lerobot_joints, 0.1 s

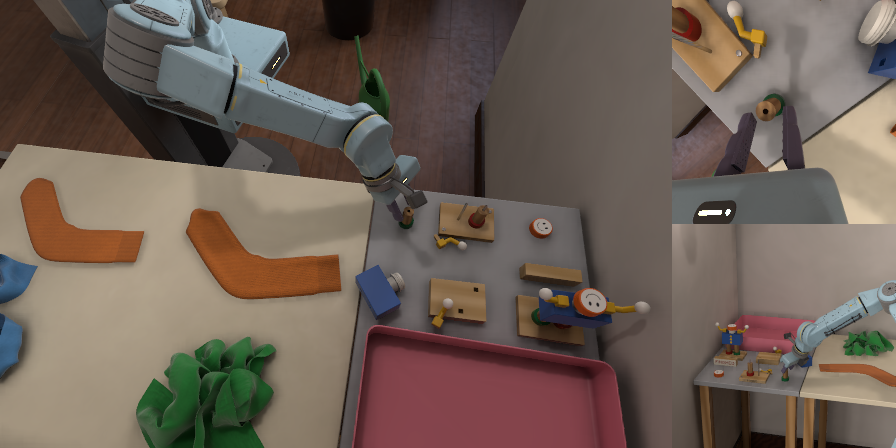R joints 55 63 58 97 97 -46 76, 662 -219 55, 48 -14 -87, -28 -96 0, 33. Torso joints 460. Camera 713 -565 701, -22 38 -90, 91 40 -5
{"j1.pos": 55.3, "j2.pos": 63.2, "j3.pos": 58.0, "j4.pos": 97.1, "j5.pos": 97.3, "j6.pos": -46.2, "j7.pos": 75.7, "grip.pos": 45, "t1.pos": 460.1}

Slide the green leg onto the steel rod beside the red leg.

{"j1.pos": 54.6, "j2.pos": 64.9, "j3.pos": 58.2, "j4.pos": 95.9, "j5.pos": 96.2, "j6.pos": -46.9, "j7.pos": 76.3, "grip.pos": 45, "t1.pos": 459.5}
